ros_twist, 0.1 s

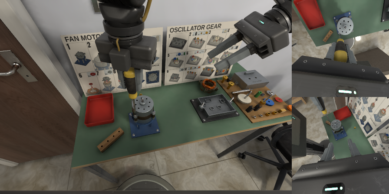R 425 -196 316, 0 71 -71, 100 -1 0, 46. L 360 37 283, 0 0 -100, -28 -96 0, 29. Base. Head 0 50. Camera 127 0 509, 64 0 -77, 0 -100 0

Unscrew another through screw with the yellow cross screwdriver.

right_twist: {linear: {x: 0.000, y: 0.000, z: 0.000}, angular: {x: 0.00, y: 0.00, z: 0.00}}
right_gripper: {position: 0.046}
left_twist: {linear: {x: 0.000, y: 0.000, z: 0.000}, angular: {x: 0.00, y: 0.00, z: -2.26}}
left_gripper: {position: 0.000}
cmd_vel: {linear: {x: 0.000, y: 0.000}, angular: {z: 0.00}}
head: {pan: 0.00, tilt: 0.00}
